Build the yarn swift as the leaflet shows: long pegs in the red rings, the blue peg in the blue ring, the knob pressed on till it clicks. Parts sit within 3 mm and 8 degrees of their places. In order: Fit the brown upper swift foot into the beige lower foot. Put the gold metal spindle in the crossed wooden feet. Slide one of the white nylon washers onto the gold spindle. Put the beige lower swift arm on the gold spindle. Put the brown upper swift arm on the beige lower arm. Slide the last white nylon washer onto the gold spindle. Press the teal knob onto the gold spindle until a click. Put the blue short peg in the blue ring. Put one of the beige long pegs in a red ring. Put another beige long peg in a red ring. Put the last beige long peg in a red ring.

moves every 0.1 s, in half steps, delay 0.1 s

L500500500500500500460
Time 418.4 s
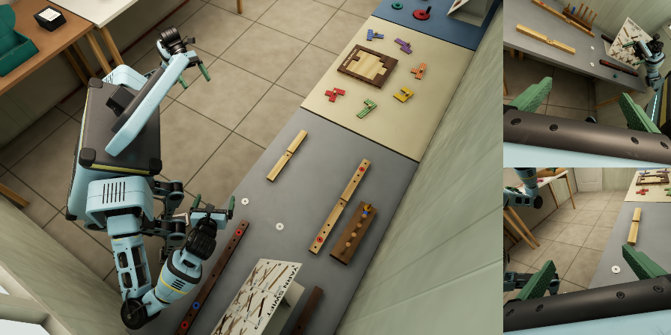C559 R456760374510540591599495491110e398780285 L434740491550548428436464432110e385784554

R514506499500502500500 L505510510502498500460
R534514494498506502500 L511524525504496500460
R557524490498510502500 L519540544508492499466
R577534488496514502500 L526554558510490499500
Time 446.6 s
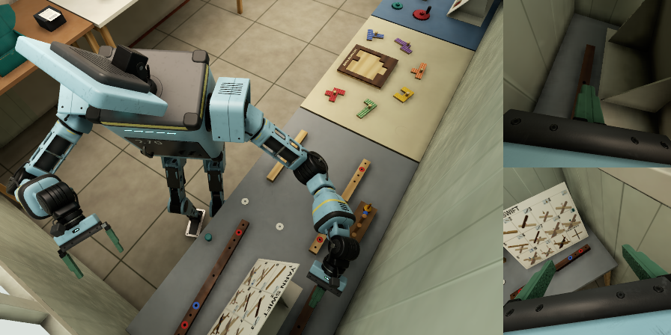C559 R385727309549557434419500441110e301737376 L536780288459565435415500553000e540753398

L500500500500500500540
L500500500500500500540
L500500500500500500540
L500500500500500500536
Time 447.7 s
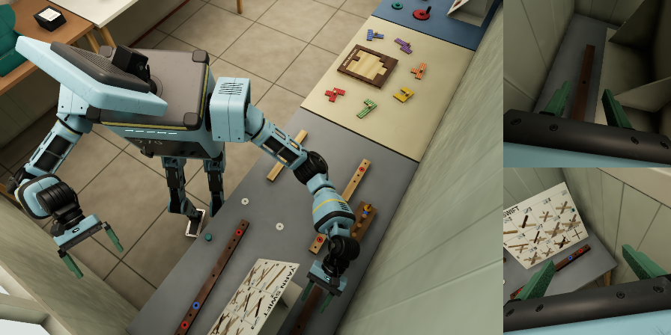C559 R385727309549557434419500441110e301737376 L536780288459565435415500553052e540753398

L493536491
L488554485
L488562483
L488572481
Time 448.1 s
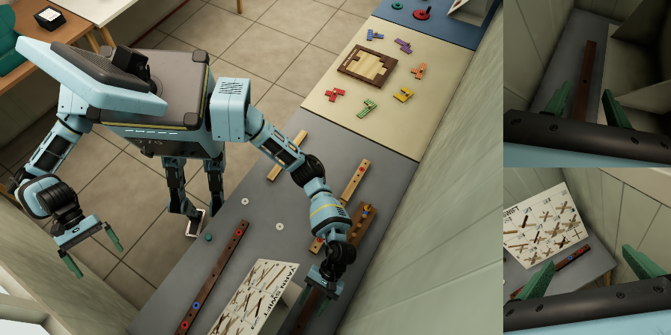C559 R385727309549557434419500441110e301737376 L534788286459565436416500553052e537756396

L488572481
L488566483
L490554485498500500500
L493542489
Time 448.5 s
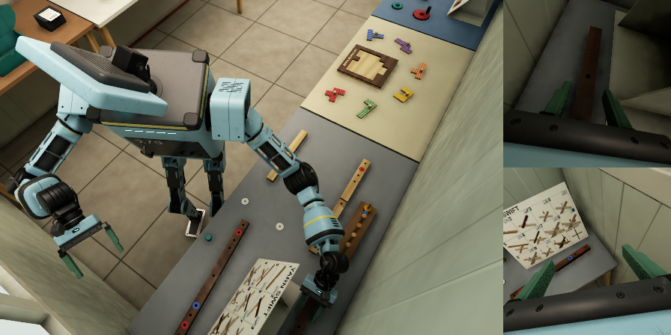C559 R385727309549557434419500441110e301737376 L532803282459565435416500554052e531760391

L495528492500500500500
L498514496
hold
hold
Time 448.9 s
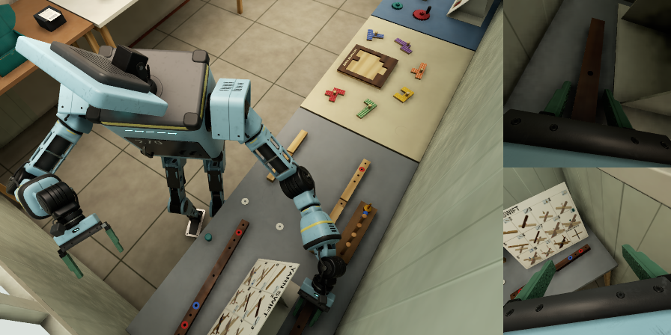C559 R385727309549557434419500441110e301737376 L531808281459564435416500554052e528762388

hold
L500500500500500500460
L500500500500500500460
L500500500500500500460
L500500500500500500465
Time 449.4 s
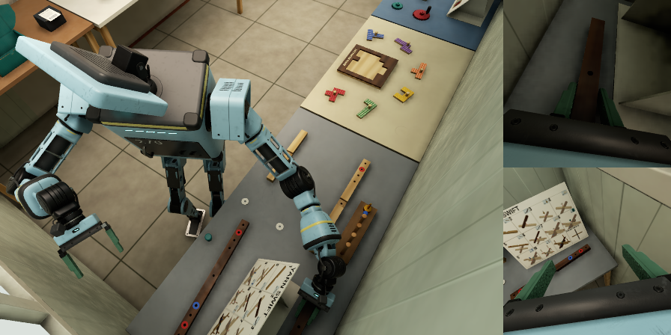C559 R385727309549557434419500441110e301737376 L531808281459564435416500554032e528762388

hold
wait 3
R510516499 L500476502
R522532498500498500500 L502450504
R532548497 L511426511e526484519
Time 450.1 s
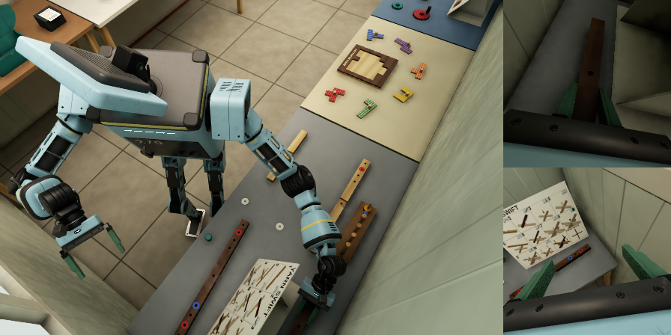C559 R387731308549557434420501440110e302739376 L531803281459565435416500554032e530760389

R536558494500498500500 L518412520e533480527
R544570495500496500500 L523400530
R546572495 L522400536
R546568495498498500500 L521404546
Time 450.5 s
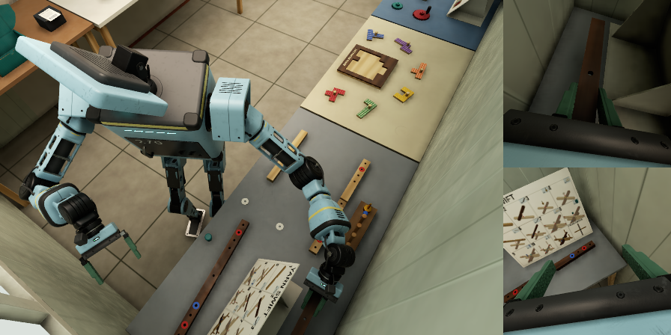C559 R395743307550557435421501439110e306744377 L534786286459564435416500553032e536757394

R540564496498498500500 L520410556e540468552
R532552497500498500500 L515422567e534474561
R524538498500498500500 L509434571e529480561
R514522499 L507448564e520488554
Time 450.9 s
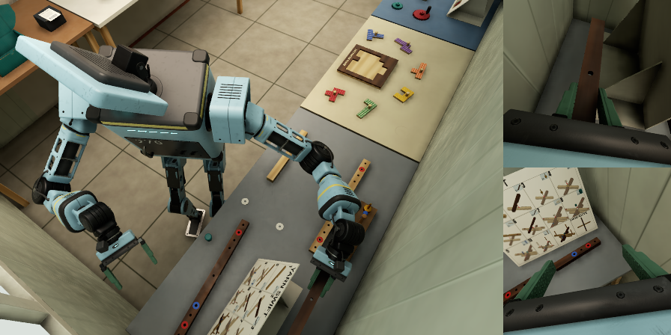C559 R403755306551557436422500438110e312752377 L538767298459564435416500554032e545749406

R504506500 L505462548e508496539
L505482526500500500500
L503494510
L500502500
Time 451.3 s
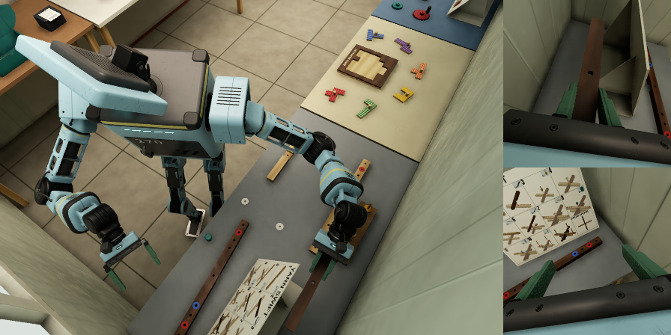C559 R404757306551557436422500438110e313753378 L538760307459565436416501554032e548748415

hold
L500500500
hold
B499499502
B498498507
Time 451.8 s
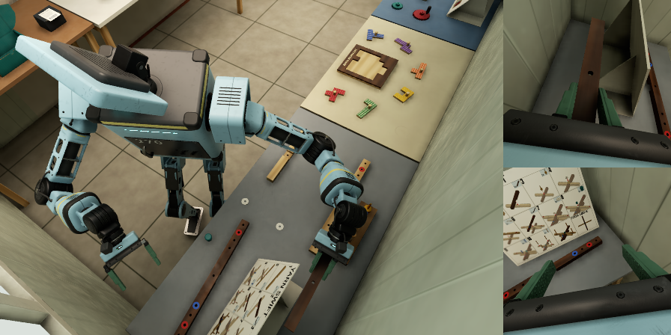C559 R404757306551557436422500438110e313753378 L538760307459564436416500554032e548748415

B496495514
B494492522
B491489531
B489487538
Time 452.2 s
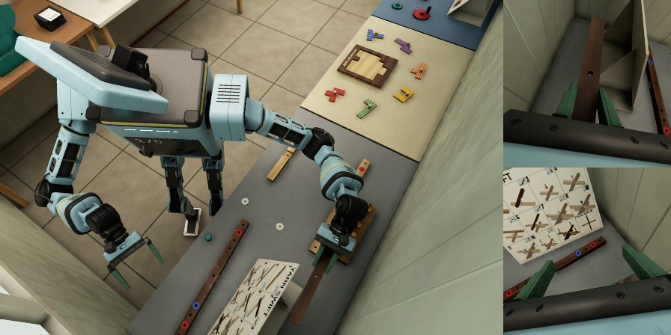C559 R407757308554557438424500435110e314753376 L542761313461565434414500551032e547748422

B487485545
B486483551
B484480556
B483478563
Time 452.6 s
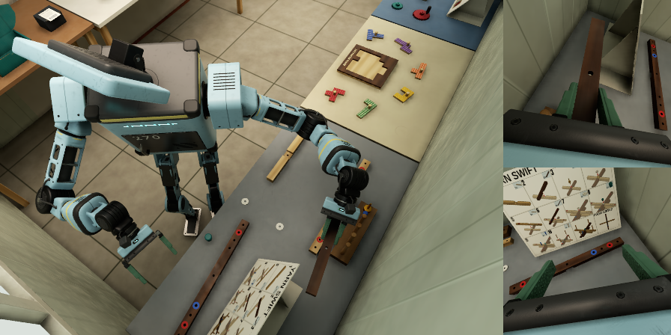C559 R419757314561557445434500425110e317753369 L552760337470564429408500539032e542748445

B482476568
B480475572
B479473575
B479472578
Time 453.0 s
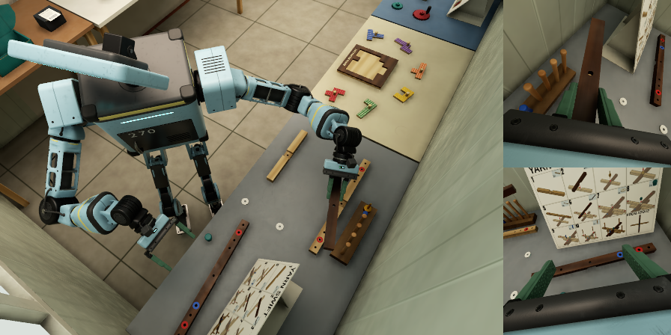C559 R435757326571557459450500413110e324753360 L560761376485564425402500520032e529748480

R498500500 B478471582
B478471583
B478471584
B478471583
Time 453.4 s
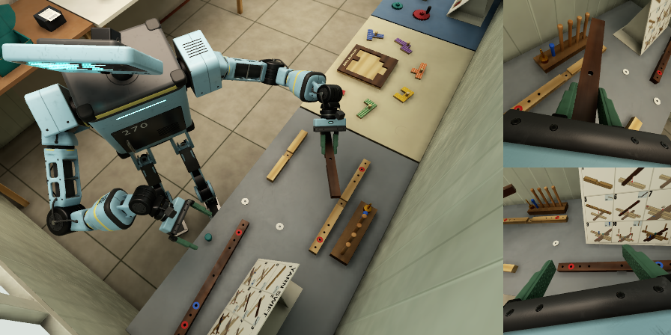C559 R450757345579557477472500404110e335753351 L560760424504564424400500495032e505748517

B478470583
B478471581
B479472579
B479473576
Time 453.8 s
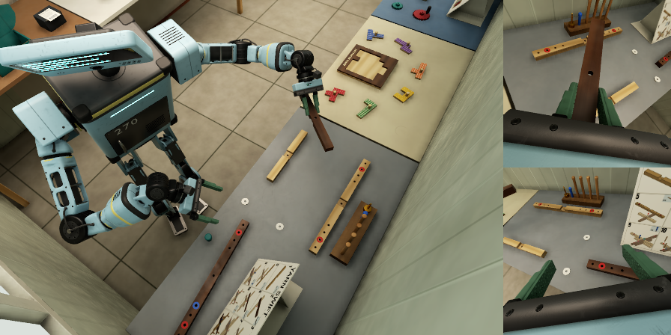C559 R461757368582557498497500400110e348753345 L547760471523564427404500471032e471748548

B480474573
B482476568
B483478564
B484480559
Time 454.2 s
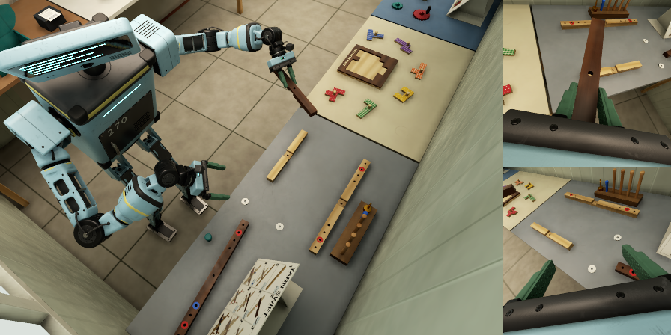C559 R465757390581557516519500402110e360753342 L527760509538564434413500450032e435748567

B485482553
B487484546
B489487539
B491489533
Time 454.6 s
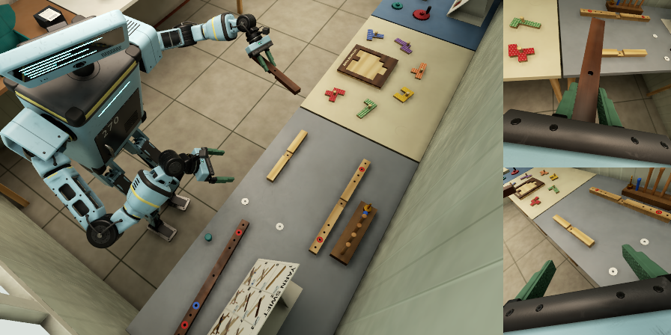C559 R465757407577557530536500407110e371753342 L505760536549564442423500436032e402748577

B493491525
B495494517
B497497509
hold
